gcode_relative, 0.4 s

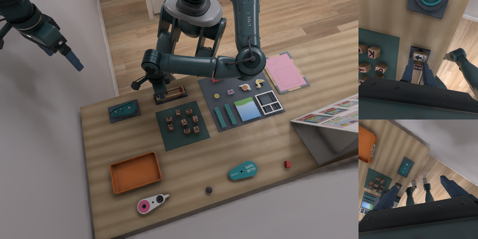R 567 -103 1104, 0 0 -100, 0 -100 0, 110. L 421 108 843, -1 0 -100, -68 -73 0, 23. Base. Camera 707 397 1532, -30 -22 -93, -50 87 -4

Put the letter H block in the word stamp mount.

T2 G91 G1 X0.9 Y-1.2 Z-1.8 A0.0 B0.0 C0.0 S14.6
